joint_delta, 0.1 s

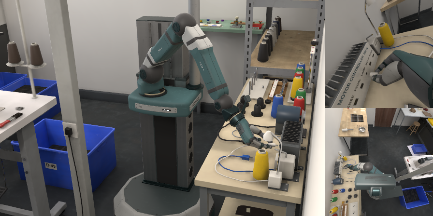R joints -62 36 113 -24 90, 329 589 823, -23 86 -45, 94 7 -34, 2, tips 16 35 124, 16 59 126, 6 45 62. Torso joints 490. Base. Camera 1762 750 1612, -84 -35 -41, -37 93 -4

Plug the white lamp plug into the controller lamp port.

R499498490529517498t501509497i501490497m500500500
